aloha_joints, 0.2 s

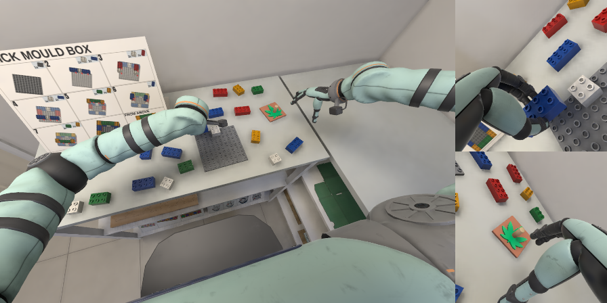R joints 36 104 -47 116 91 -34 27, 453 -402 106, 0 0 -100, 96 29 0, 81, tips 13 -10 103, 20 89 104, 6 89 105. L joints 67 21 -62 99 62 -114 118, 500 -34 65, 2 -3 -100, -100 -2 -2, 26, tips 13 -22 104, 19 -60 105, 4 -60 105. Torso joints 224. Base. Head -15 53. Camera 139 -23 529, 46 -16 -87, -26 -96 4
[1.169, 0.367, -1.075, 1.736, 1.080, -1.994, 2.059, 0.32, 0.013, -0.022, 0.104, 0.019, -0.060, 0.105, 0.004, -0.060, 0.105, 0.623, 1.810, -0.821, 2.023, 1.583, -0.597, 0.472, 1.00, 0.013, -0.010, 0.103, 0.020, 0.089, 0.104, 0.006, 0.089, 0.105, 0.224, 0.000, 0.000, 0.000, -0.270, 0.919]

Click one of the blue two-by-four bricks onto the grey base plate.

[1.147, 0.329, -1.105, 1.677, 1.009, -1.951, 2.078, 0.14, 0.016, -0.050, 0.093, 0.019, -0.046, 0.101, 0.004, -0.046, 0.100, 0.624, 1.809, -0.820, 2.024, 1.582, -0.598, 0.474, 1.00, 0.013, -0.010, 0.103, 0.020, 0.089, 0.104, 0.006, 0.089, 0.105, 0.224, 0.000, 0.000, -0.001, -0.270, 0.919]
